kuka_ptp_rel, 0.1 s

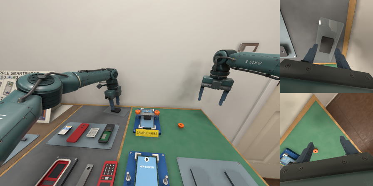R joints 121 35 -121 59 -63 94 -132, 570 -321 967, -1 -1 -100, -50 -86 1, 78. L joints 107 17 -120 44 120 -85 97, 627 209 873, 0 -1 -100, 97 -25 0, 52. Torso joints 247. Base. Camera 121 7 1207, 90 7 -43, 8 -100 0

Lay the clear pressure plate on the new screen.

L: PTP_REL {A1 -0.84, A2 0.21, A3 0.07, A4 0.43, A5 -0.47, A6 0.93, A7 0.24}
